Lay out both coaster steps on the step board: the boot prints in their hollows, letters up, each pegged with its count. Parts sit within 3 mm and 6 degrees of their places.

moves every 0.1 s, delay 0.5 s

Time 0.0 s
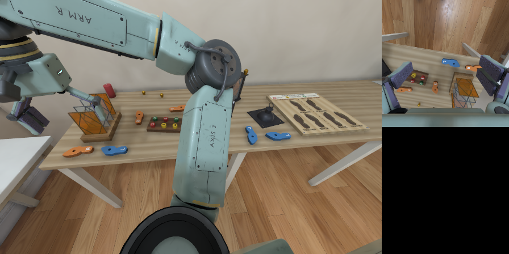C546 R428558310500600500404500472120e510532323

hold
R500497500
R500490500e500491500
R500482500e500482500
R500476500e500477500
R500475500e499477499
R500477500e499478499
R500483500e501481501
Re502488502
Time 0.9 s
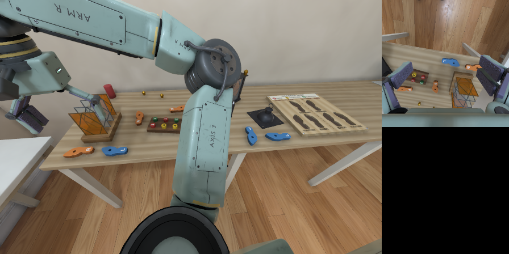C546 R428558310500600500404500472120e510533322

hold
R500501500
hold
hold
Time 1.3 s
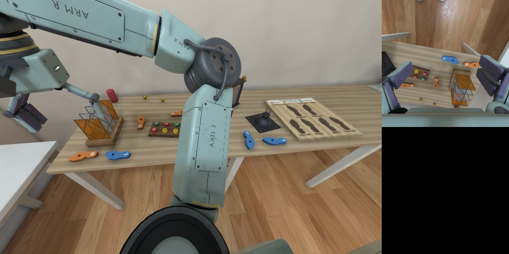C546 R428557310500600500404500472119e510532322

R500506508500500500460
R499515518500500500460
R498527532500500500460
R497535541500500500460
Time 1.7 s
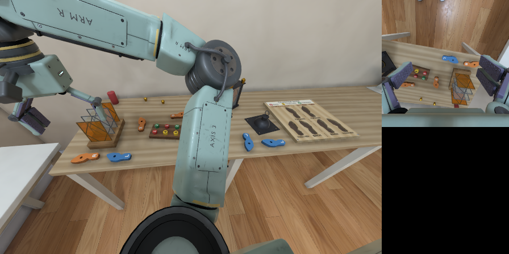C546 R428559310500600500404500472120e511533323

R497541550500500500460
R497544554500500500460
R497544555501500500466
R496544556501500501500
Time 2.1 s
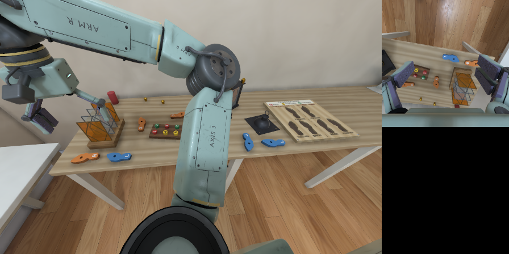C546 R428564317500600500404500472108e511537325

R496542557
R496542558
R496542559
R496542559
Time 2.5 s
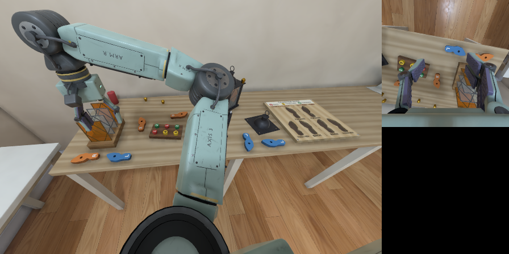C546 R426582338501600499404501473072e512549331

R497541557
R497542558
R497541557
R497538553
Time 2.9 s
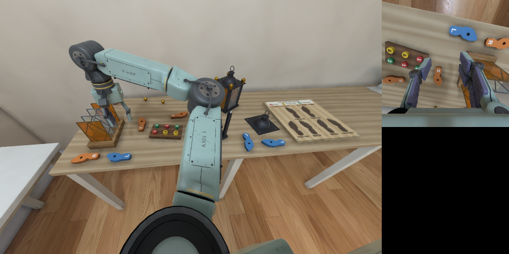C546 R425600362500600499404500473056e508560335

R498532544
R498525535
R498518526
R498511516
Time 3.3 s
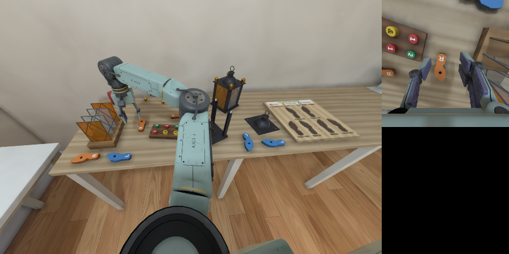C546 R423617385500600499404500473056e498569338

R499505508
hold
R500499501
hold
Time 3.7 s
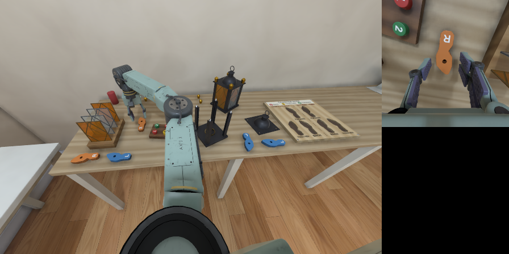C546 R422628400500600499404500472056e487574338

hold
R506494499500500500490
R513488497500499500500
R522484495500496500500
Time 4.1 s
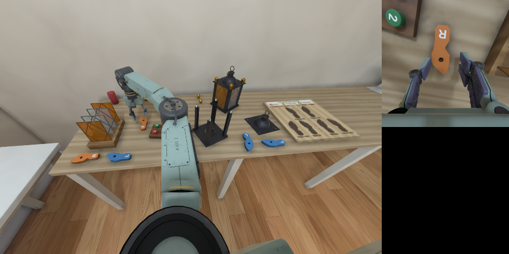C546 R422630403500600500404500472056e485575338

R526486493500494500500
R525498492500495500500
R520509492499497500500
R511516495
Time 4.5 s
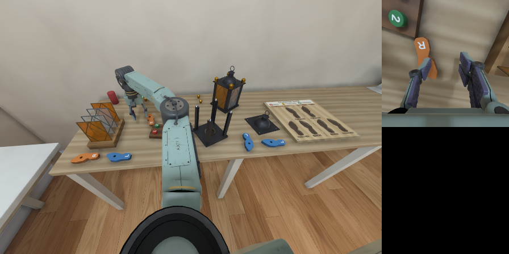C546 R425627402500600500404500472056e488574338

R505514498
R501508499
hold
R500500500
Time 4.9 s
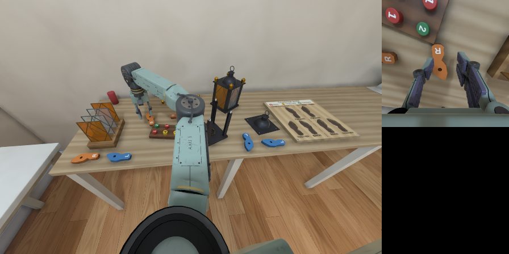C546 R434626399500600501406500466046e501573338

hold
R500501501
R504506503500499500500
R507511506500497500500
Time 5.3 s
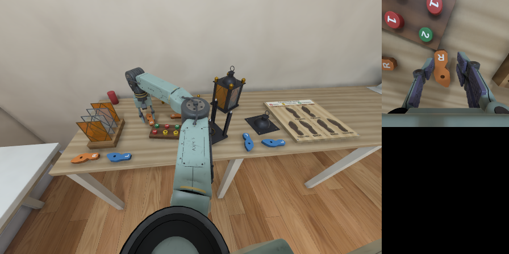C546 R436629399500600500406500465046e503575338

R506516505
R503518503
R501517501
R500513500500500500475
R500508500
hold
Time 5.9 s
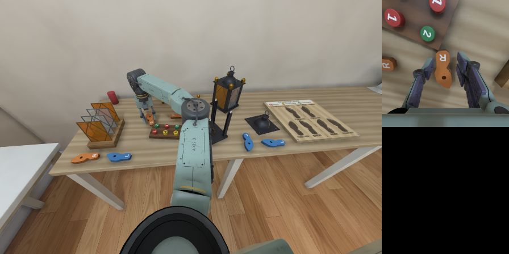C546 R437632400500600500407500463046e503577338

hold
hold
R500493499501500500490
R500486499501500500490
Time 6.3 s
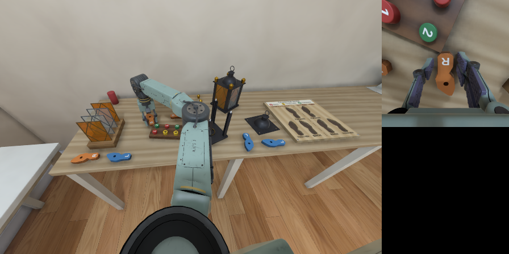C546 R438639401500600500407500463043e503580339

R503477496
R505470491
R510458486499500500500
R514448482
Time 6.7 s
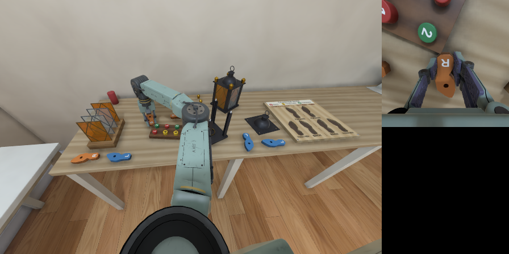C546 R438639401500600500407500463032e504579338

R518442479
R522440476
R527442472499502500500
R530448467499503500500
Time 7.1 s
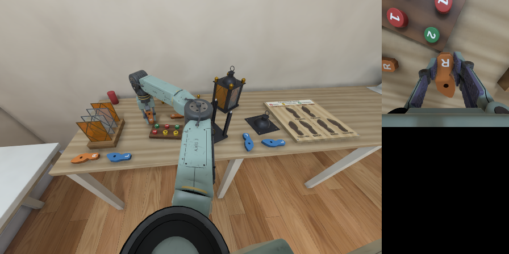C546 R439629398500600501407500463031e508573338

R530456458499503500500
R529463450499503499500
R525472447499503499500
R522478446
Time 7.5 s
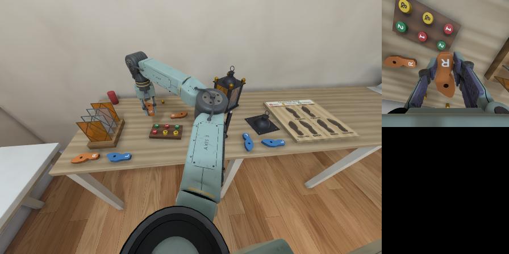C546 R447605389500600501407500463031e519561333

R517484453498501500500
R513488462498501500500
R508492473
R505496482
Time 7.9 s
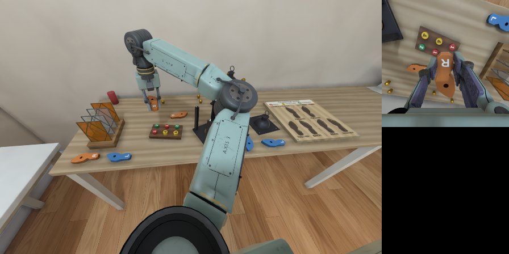C546 R459588371500600501405500467031e535553324

R502498491
hold
hold
R500500500
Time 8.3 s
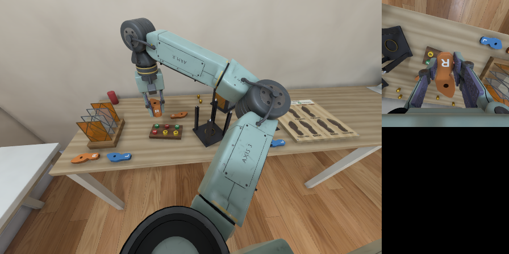C546 R466582353500600501405500469031e544551318

hold
B500499500
B501497500
B501494499
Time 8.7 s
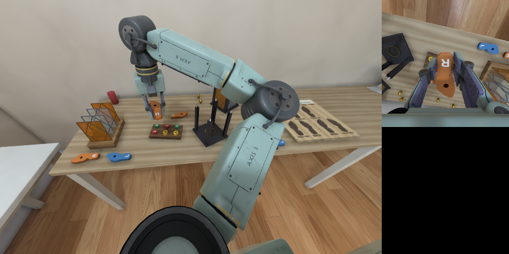C546 R467581350500600500405500469031e545550317

B501491498
B502488498
B503485498
B503483498
B503481498
B503478497
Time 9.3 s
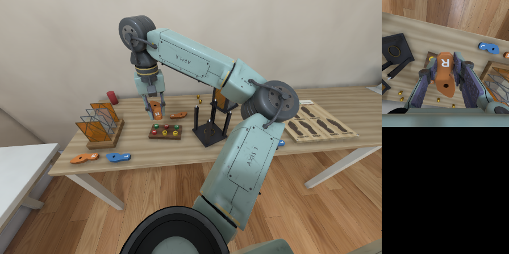C546 R467581350500600500405500469031e546550317

B504475497
B504474497
B505471496
B505470496
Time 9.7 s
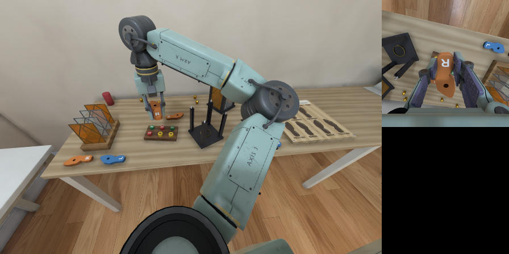C546 R467581350500600500405500469031e546550317

B506468496
B506466495
B506464495
B506462495
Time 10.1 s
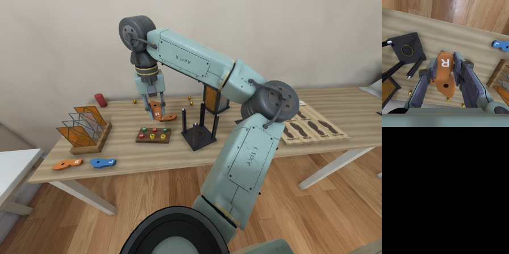C546 R467581350500600500405500469031e547550318

B506460495
B506459494
B507458494
B508456494
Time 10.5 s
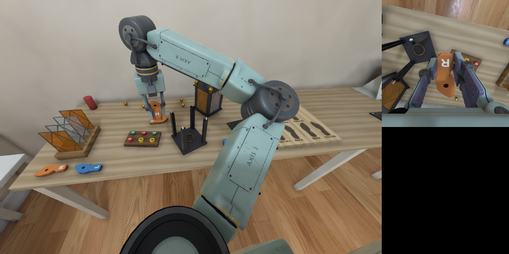C546 R467581350500600500405500469031e547550318

B507456494
B507454494
B507453494
B508453494
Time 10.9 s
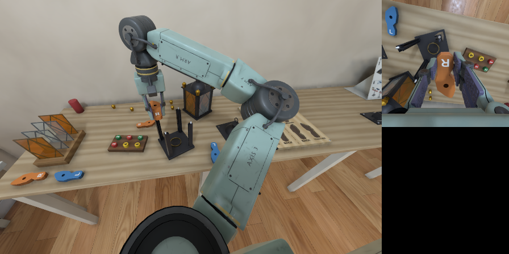C546 R467581350500600500405500469031e548550318

B508452494
B508452494
B508452493
B508452493
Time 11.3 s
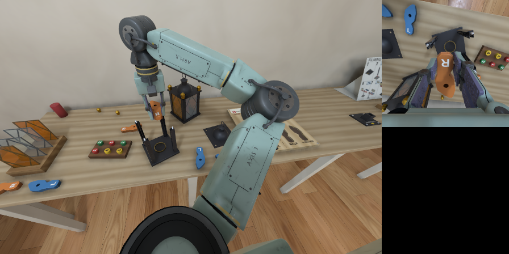C545 R467581350500600500405500469031e548550318

B508452494
B508452494
B507452494
B507453493
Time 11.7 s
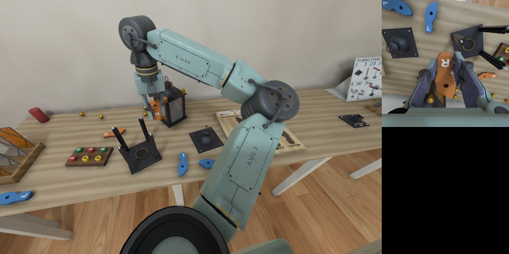C546 R467581350500600500405500469031e548550318

B507453494
B508454494
B508456494
B507457494
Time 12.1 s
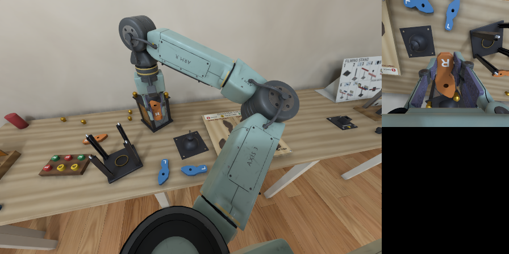C546 R467581350500600500405500469031e548550318

B507458494
B506459495
B506460495
B506462495
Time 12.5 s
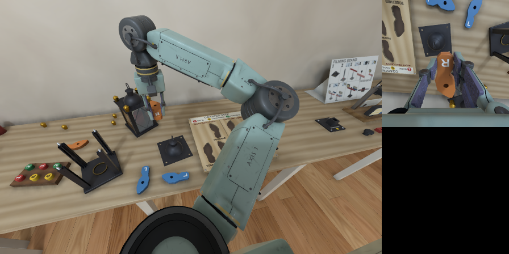C546 R467581350500600500405500469031e548550318

B506464495
B506466495
B505468496
B505469496
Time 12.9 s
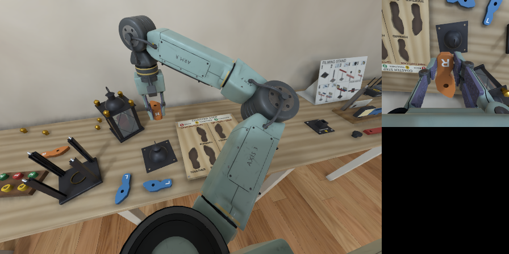C546 R467581350500600500405500469031e545550317

B505472496
B505475496
B504477497
B503479497
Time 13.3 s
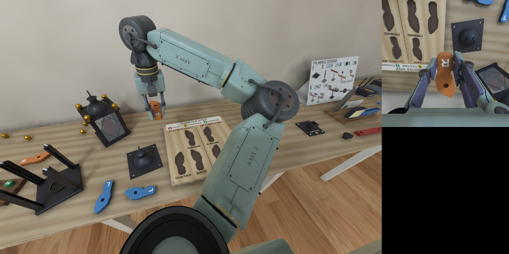C546 R467581350500600500405500469031e545550317

B503482498
B503484498
B502486498
B502489498
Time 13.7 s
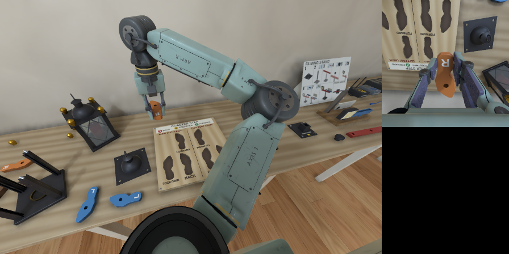C546 R467581350500600500405500469031e547550318

B501492499
B501494500
hold
hold
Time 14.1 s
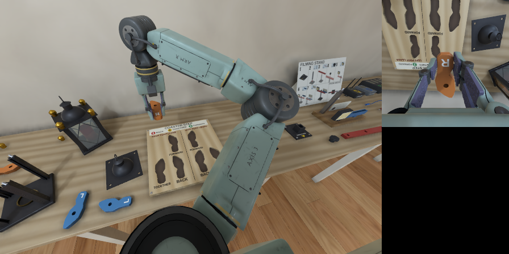C546 R467581350500600500405500469031e546550317

hold
hold
hold
R493501494
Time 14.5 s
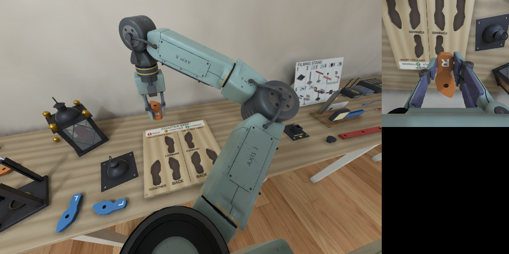C546 R467581350500600500405500469031e546550317

R485504488
R479514487
R477525491
R481536498
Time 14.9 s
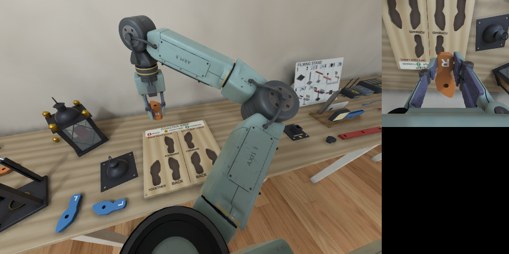C546 R467581350500600500405500469031e545550317

R488543503500501501500
R502545504500502501500
R514544503500503501500
R518547501501503500500
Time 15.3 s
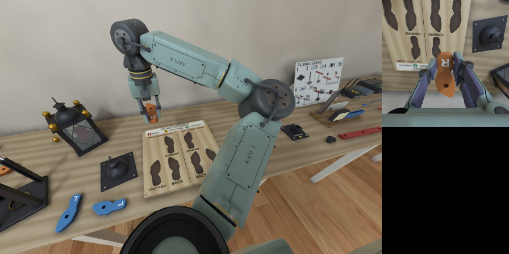C546 R461585346501600500405500469031e542551320

R515550500501502500500
R509547499
R505538500
R502525500
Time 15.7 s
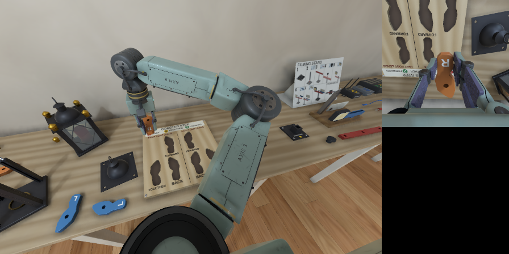C546 R458602346500600499404500471031e545560321

R501517500
R500508499
hold
hold
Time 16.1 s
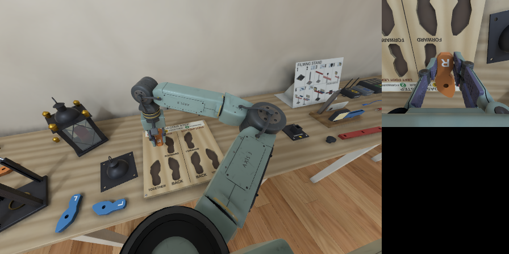C546 R463620347500600500404500473031e549568320

hold
R510501503
R521502505
R525507506
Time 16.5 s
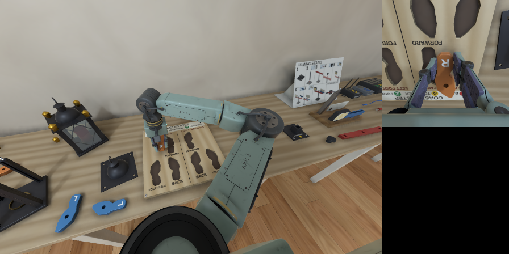C546 R464628346500600500404500473031e550572320

R523511505
R514514504
R506513502
R501512500
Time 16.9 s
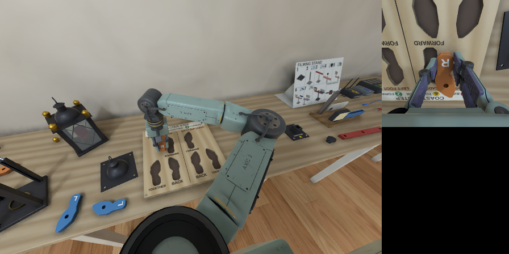C546 R468629347500600500404500473031e553573318

R500510499
R500506500
hold
hold
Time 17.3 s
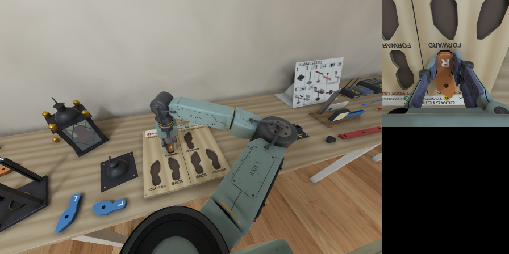C546 R474634349500600500404500473031e557576314

hold
R500500500500500500510
hold
hold
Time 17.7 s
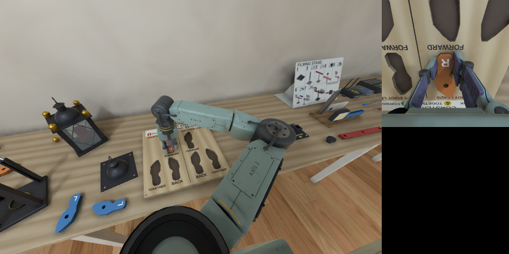C546 R474636349500600500404500473031e558577314

hold
hold
hold
R500497500
R500492500
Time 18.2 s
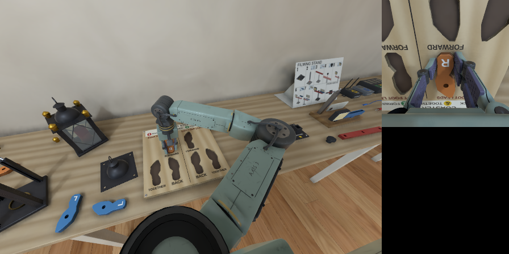C546 R474636349500600500404500473042e558577314

R497488497
R492488491
R483485482500495500515
R475480472500487500500
R470477466500480500500
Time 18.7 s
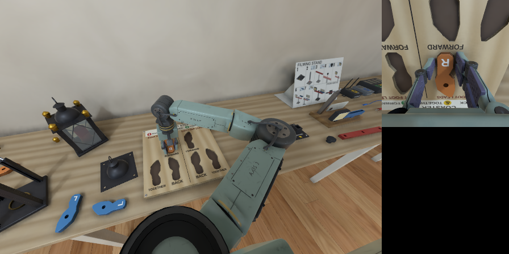C546 R474635349500600500404500473042e558576314

R469477463500476500500
R471480465499475500500
R475485468499476500500
R475491467499475500500
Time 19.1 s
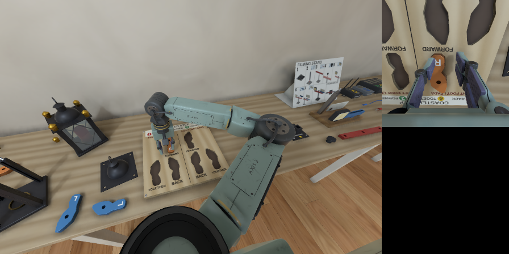C546 R468628342500600500406500466047e555573316

R471496461500470500500
R468501457500467500500
R468508459500468500500
R469512463499471501500
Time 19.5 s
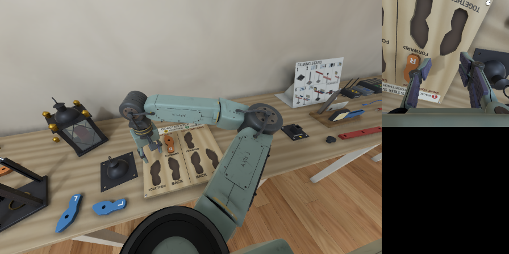C546 R456620328500600500423500436056e546568322

R469515465499472501500
R467517465499473500500
R465519462500473500500
R466519463500478501500
